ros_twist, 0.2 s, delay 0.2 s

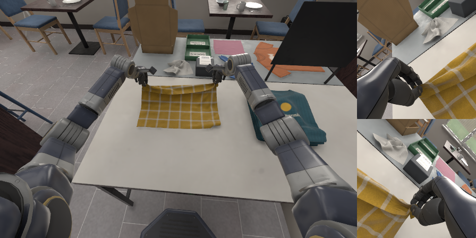R 769 -135 924, 12 2 -99, 98 18 12, 0, tips 15 44 121, 21 56 125, 4 57 124, -13 53 122, -28 55 109. L 719 240 923, 11 0 -99, -99 -1 -11, 0, tips 16 -44 122, 20 -58 125, 4 -57 125, -12 -53 122, -27 -55 109. Base. Head 5 52. Camera 110 7 1431, 61 5 -79, 9 -100 0

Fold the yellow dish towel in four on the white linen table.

right_twist: {linear: {x: 0.061, y: 0.005, z: -0.003}, angular: {x: 0.01, y: -0.10, z: -0.01}}
right_gripper: {position: 0.000}
right_thumb: {thumb_x: 0.000, thumb_y: 0.000, thumb_z: 0.000}
right_index: {index_x: 0.000, index_y: 0.000, index_z: 0.000}
right_middle: {middle_x: 0.000, middle_y: 0.000, middle_z: 0.000}
right_ring: {ring_x: 0.000, ring_y: 0.000, ring_z: 0.000}
right_little: {little_x: 0.000, little_y: 0.000, little_z: 0.000}
left_twist: {linear: {x: 0.011, y: 0.003, z: -0.010}, angular: {x: 0.01, y: -0.08, z: 0.00}}
left_gripper: {position: 0.000}
left_thumb: {thumb_x: 0.000, thumb_y: 0.000, thumb_z: 0.000}
left_index: {index_x: 0.000, index_y: 0.000, index_z: 0.000}
left_middle: {middle_x: 0.000, middle_y: 0.000, middle_z: 0.000}
left_ring: {ring_x: 0.000, ring_y: 0.000, ring_z: 0.000}
left_little: {little_x: 0.000, little_y: 0.000, little_z: 0.000}
cmd_vel: {linear: {x: 0.000, y: 0.000}, angular: {z: 0.00}}
head: {pan: 0.00, tilt: 0.00}
